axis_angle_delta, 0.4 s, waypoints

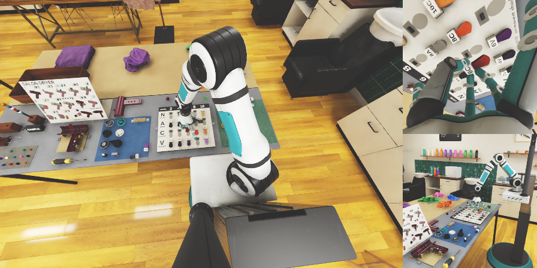R 447 233 894, -2 2 -100, -10 99 2, 23, tips 0 -15 148, 111 -36 130, 10 17 146, -12 19 147, -112 -36 130. Base. Camera 3 182 1687, 42 -4 -90, -10 -100 0

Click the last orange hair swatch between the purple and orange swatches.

position: 0.3 0.1 -1.5; rotation: -0.21 0.00 0.98 0.5; gripper: 0.8; thumb: 0.0 2.5 -1.5; index: 0.1 0.0 -0.1; middle: -1.0 -1.8 -1.2; ring: 1.0 -1.9 -1.1; little: 0.0 0.0 0.0
base: 0.0 0.0 0.0
